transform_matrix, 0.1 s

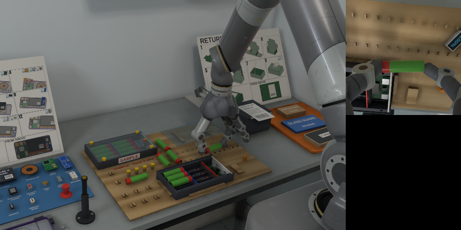R 584 -85 60, 0 0 -100, 10 -99 0, 60, tips 0 -43 176, 30 110 169, 0 40 178, -30 112 168. Camera -261 594 720, 75 -47 -47, -49 -87 7
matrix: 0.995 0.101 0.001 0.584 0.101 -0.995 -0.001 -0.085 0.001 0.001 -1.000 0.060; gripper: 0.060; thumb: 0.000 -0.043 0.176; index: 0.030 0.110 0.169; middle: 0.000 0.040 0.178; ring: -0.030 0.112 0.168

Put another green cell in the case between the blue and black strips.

matrix: 0.935 0.354 0.006 0.574 0.354 -0.935 -0.008 -0.071 0.003 0.009 -1.000 0.081; gripper: 0.045; thumb: 0.000 -0.031 0.174; index: 0.030 0.108 0.170; middle: 0.000 0.021 0.174; ring: -0.030 0.106 0.171
